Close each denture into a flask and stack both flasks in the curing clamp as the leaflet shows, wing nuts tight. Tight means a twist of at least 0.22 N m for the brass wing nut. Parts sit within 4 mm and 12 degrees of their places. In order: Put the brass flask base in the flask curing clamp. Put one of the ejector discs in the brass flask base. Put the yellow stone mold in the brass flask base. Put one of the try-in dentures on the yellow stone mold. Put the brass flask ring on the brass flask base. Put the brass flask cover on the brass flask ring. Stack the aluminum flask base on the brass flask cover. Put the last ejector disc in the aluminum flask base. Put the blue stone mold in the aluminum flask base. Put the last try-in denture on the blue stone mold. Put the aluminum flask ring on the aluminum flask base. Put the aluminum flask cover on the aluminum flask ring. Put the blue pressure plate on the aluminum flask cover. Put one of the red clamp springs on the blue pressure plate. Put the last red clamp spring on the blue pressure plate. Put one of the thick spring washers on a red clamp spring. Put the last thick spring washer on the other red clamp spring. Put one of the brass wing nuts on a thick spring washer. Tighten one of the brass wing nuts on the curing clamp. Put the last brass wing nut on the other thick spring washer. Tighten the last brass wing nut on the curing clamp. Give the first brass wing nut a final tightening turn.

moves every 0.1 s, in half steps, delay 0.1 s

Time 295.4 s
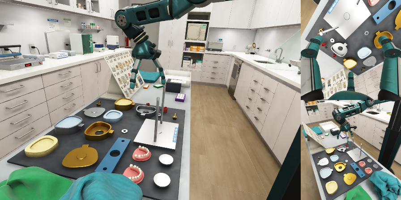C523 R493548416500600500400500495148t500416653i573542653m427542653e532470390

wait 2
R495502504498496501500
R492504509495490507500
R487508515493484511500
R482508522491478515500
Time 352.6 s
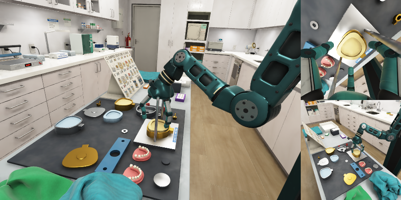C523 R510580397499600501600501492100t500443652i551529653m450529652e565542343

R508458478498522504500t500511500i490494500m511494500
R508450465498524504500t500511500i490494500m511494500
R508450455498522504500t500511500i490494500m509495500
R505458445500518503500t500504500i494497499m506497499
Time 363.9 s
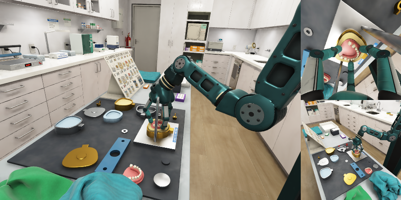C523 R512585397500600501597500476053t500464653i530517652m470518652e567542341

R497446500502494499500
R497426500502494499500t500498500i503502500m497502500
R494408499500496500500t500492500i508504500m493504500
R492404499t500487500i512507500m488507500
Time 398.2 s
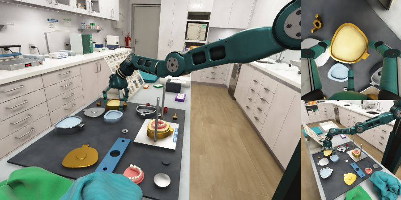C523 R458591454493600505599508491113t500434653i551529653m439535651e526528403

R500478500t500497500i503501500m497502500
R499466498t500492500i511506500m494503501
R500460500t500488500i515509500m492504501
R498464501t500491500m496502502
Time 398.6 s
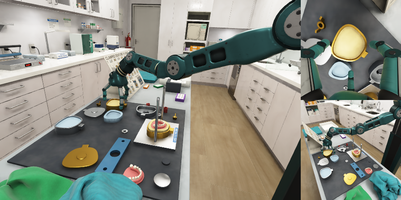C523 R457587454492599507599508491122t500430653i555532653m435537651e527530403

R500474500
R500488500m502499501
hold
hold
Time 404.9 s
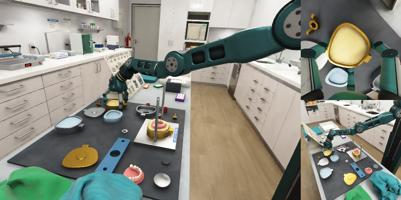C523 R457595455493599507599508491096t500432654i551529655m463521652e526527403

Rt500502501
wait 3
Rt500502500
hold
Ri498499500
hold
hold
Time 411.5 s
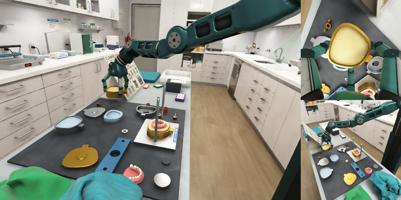C523 R457576454493599507599508491087t500437652i549528653m469518651e526506404

R502494499i455475485m538483479
R503492495500498500500i455475485m538483479
R507492489500496500500i454475485m538484479
R514486479499492498500i454475485m539484479
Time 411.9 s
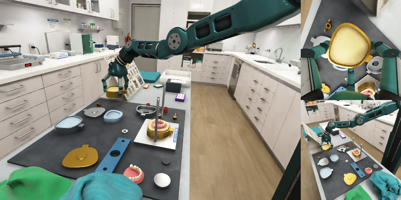C523 R458575454493600507599508492087t500437652i549528653m469518651e526508403

R525482467498488497500i454475485m539484479
R535474454498486497500i454475485m539484479
R546470441499484498500i454475485m539484479
R556464428502482499500i454475484m539484478
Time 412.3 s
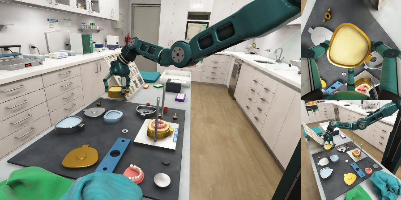C523 R462573448494600505600506499087t500437652i549528653m469518651e531520399

R562462421504484499500i454475484m539484478
R564460417504484499500i454474484m539484478
R566462415503484498500i453474484m539484479
R564462417503486498500i453474484m539484479
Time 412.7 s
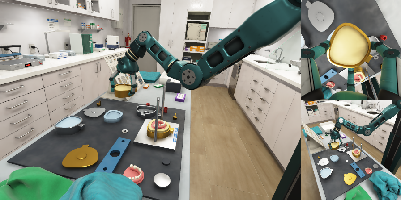C523 R474565433493600507599506511087t500437652i549528653m469518651e540536389

R565464418503488498500i453474484m539485479
R567464417503490498500i453474484m539485479
R567466414505492496500i453474484m539485479
R564470417508498497500i453474484m539485479
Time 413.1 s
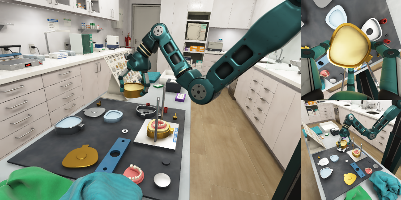C523 R488558416494599510598504520087t500437652i549528653m469518651e547544380

R562476423510502497500t500538495i453474484m539485479
R553484435510508500500i453474484m539485479
R545494450510514500500i453474484m539485479
R534504463508520501500i453474483m539485479
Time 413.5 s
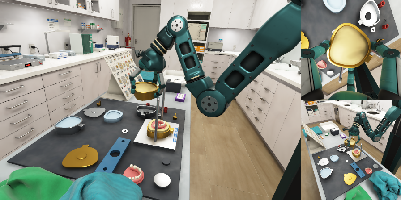C523 R501554400494598517598502519087t500437652i549528653m469518651e552550371

R526512475505524503500i452474483m539485479
R522522486502530506500i452474483m539485479
R522532493499532506500i452474483m539485479
R525548496495532507500i453474483m539485479
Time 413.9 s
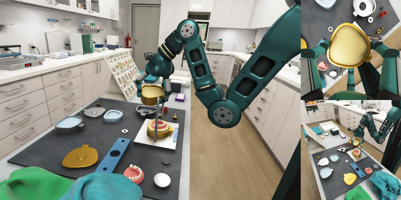C523 R507556395496598522600504502087t500437652i549528653m469518651e559555363

R525562496489532506500i452474483m539485479
R525568496487528505500i452474483m539486479
R519566495485522504500i452474483m539486479
R515554496487514503500i452474483m539486479
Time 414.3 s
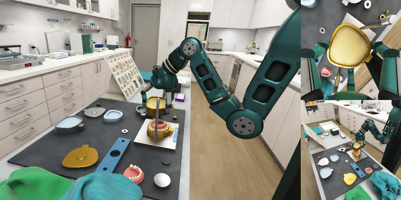C523 R511569394496599515598507479087t500437652i549528653m469518651e572558355

R508536497491508502500i452474483m539486479
R503516498t501538495i452474483m539486479
R502504499500502500500t501538495i453474483m539486478
Rt501538495i453474483m539486478
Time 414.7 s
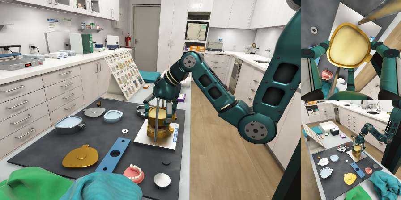C523 R513578393496600508596506471087t500437652i549528653m469518651e577559352

Rt501538495i452474483m539486479
R500496500501500502500t501538495i452474483m539486479
Rt501538495i452474483m539486479
Rt501538495i452474483m539487479
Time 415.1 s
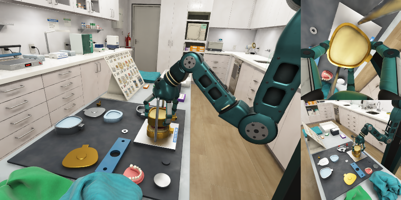C523 R513578393496600508595506471087t500437652i549528653m469518651e578559352

Rt501538495i452474483m539487479
R499498498t501538495i452474483m539487479
R496502498i452474483m539487479
R496504498t501537495i452474483m539487479
R499506498t501537495i452474483m539487479
R502506499i452474483m539487479
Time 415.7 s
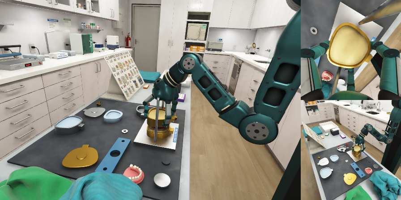C523 R513579393496600509595506471087t500437652i549528653m469518651e578559352

R502506499i452474483m539487479
R502506499i452474483m539487479
R502506499t501537496i452474483m539487479
R500506500t501537496i452474483m539487479
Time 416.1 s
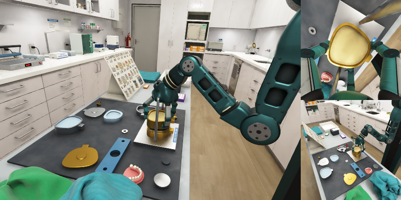C523 R513581393496600508595506471087t500437652i549528653m469518651e579559351

R500506500t501537496i452474483m539488479
R502508499503500500500t501537496i452474483m539488479
R502508499t501537496i452474483m539488479
R502506499t501537496i452474483m539488479
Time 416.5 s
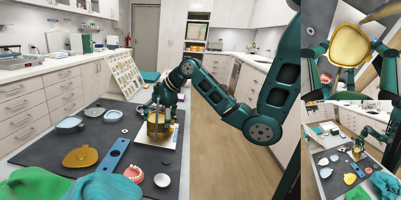C523 R513584393496600509595506471087t500437652i549528653m469518651e580559350

R500504500t501537495i453474483m539488479
R500506500t501537496i452474483m539488479
R499506498t501537496i452474483m539488479
R500504497t501537496i453474483m539488479
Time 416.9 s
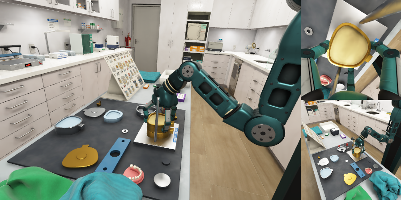C523 R513586393496600509595506471087t500437652i549528653m469518651e581559350

R500496500t501537495i453474483m539488479
Rt501537495i452474482m539488479
Rt501537495i452474482m539488479
Rt501537496i454475484m539489479
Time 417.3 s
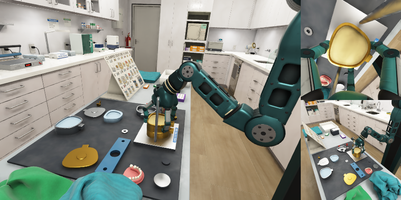C523 R513586393496600509595506471087t500437652i549528653m469518651e581559350

Rt501537496i453474484m539489480
Rt501537496i453474483m539489479
R499500498500500500500t501526499i465481492m529490487
Rt500508501i489494500m509497498
Rt500499500i501500500m499500500
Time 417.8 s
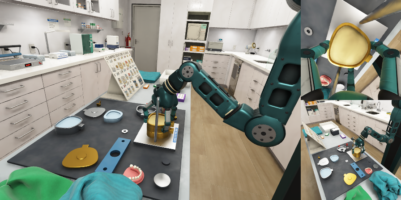C523 R513586393496600509595507471087t500437652i549528653m469518651e581559350

Rt500499500
Rt500499500i501501500m499501500
Rt500498500i501501500m499501500
Rt500495500i505503500m493504500
Rt500492500i510506500m481511501
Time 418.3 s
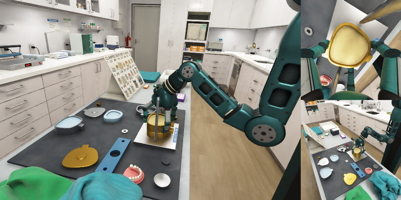C523 R513586393496600509595507471094t500433652i552530653m466519651e581559350

Rt500496500m478512501
R502500499t500501500i504502499m482510500
Rt500505500i498499499m491505500
Rt500505500i496498499
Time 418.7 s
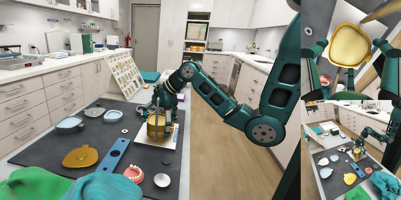C523 R513586393496600509595507471119t500429652i560535653m445532652e581559350

Rt500504500
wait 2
R500484500499496498500
R501466502496492498500t500502500i498499500m502499500
R498446504493486498500t500503501i495497501m504498501
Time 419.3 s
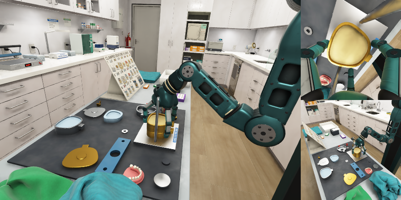C523 R513585393496600508596506471115t500434652i557533652m443533653e580559350

R494436502493480498500t500512501i483490501m516491501
R485438497494476499500t500522500i472484498m528484498
R476448489496474498500t500522498i473484496m528484496
R464458477500472497500t500492499i512507499m489506499
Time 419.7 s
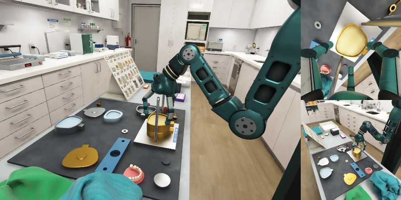C523 R512573393496600504599504484086t500445653i543525653m457525653e571558357

R455466469503466498500i522513501
R447476465503464498500
R444484465503462498500t500494500
R443492466503462498500
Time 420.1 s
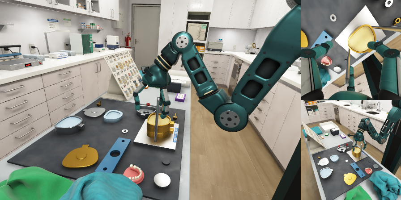C523 R503565387497600504600502507103t500439652i551530653m449529653e561555362

R444496468503462498500
R445498469500462497500
R448500472499462498500
R447502475499462498500
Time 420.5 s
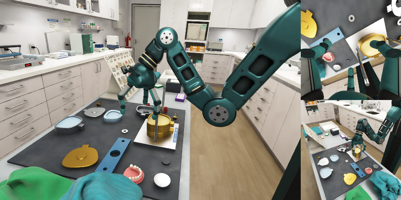C523 R491564380498600506594499535109t500437653i554531652m446531652e552552363

R449504474499462498500
R450504475499460498500
R452504474499460498500
R451502477498462497500
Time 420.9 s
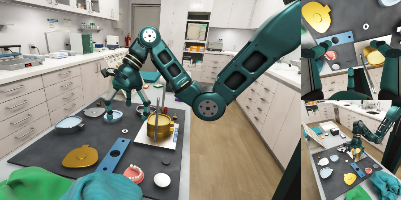C523 R480565375499600505580498560109t500437653i554531652m446531652e543548364

R454502477496462498500
R456504479497462500500
R456504479499462498500
R456504479499462498500
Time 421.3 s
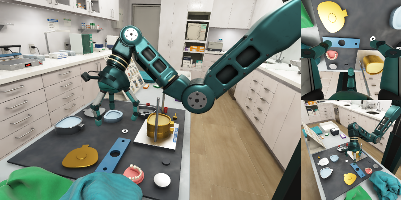C523 R471566370500600503560498580109t500437653i554531652m446531652e535543364

R456504479497462500500
R457504478496462498500
R457502478498462497500
R458502479499462498500
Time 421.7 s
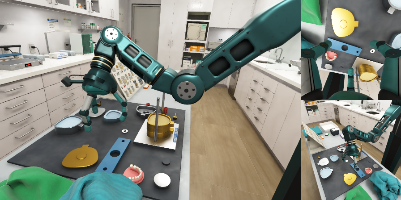C523 R461567365501600502536498593109t500437653i554531652m446531652e525535364

R458504479498462501500
R458504479498462501500
R460502478498462501500
R464502480498466501500
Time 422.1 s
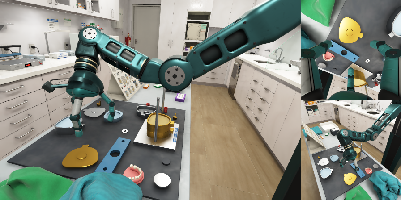C523 R453568361501600501509499600109t500437653i554531652m446531652e516525364

R470502485498472501500
R479502489498480501500
R488500491500488503500
R495500497
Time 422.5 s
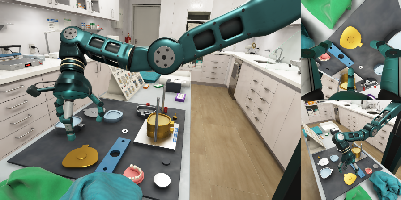C523 R446568357501600500488500599109t500437653i554531652m446531652e508514362

hold
hold
hold
R500504500
R500516500e498514501
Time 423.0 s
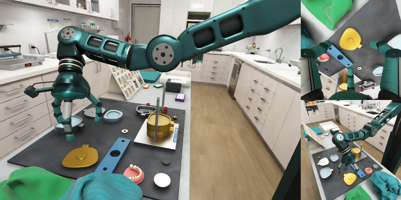C523 R445568357500600500486500599109t500437653i554531652m446531652e508513362

R500532500e500532500
R501546502e500544500
R500552500e500542500
R500548500e500538500
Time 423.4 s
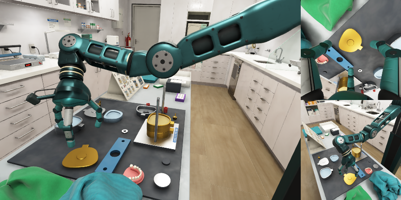C523 R445574357500600500486500599109t500437653i554531652m446531652e508519362

R500538500e498536501
R500534500e498538501
R500536500e498540501
R500534500e500540500
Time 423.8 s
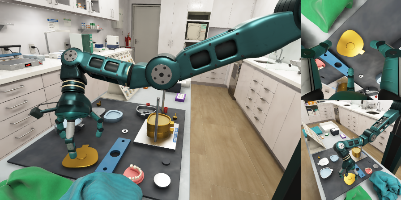C523 R445583357500600500486500599109t500437653i554531652m446531652e508527362

R500522500e498534501
Re498518501
hold
hold
